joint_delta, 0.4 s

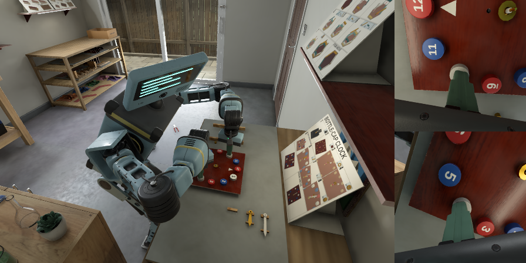R joints 140 41 -97 131 -77 86 140, 373 -143 910, 0 -1 -100, 78 63 0, 0. L joints 129 18 -88 98 97 -93 -22, 484 34 910, 0 0 -100, -98 19 0, 0. Torso joints 327. Base. Camera 526 -755 1606, -21 78 -59, 97 24 -3

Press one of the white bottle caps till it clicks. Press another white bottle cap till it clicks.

R505504510461515521461501 L510516514544518487530501 B500500500
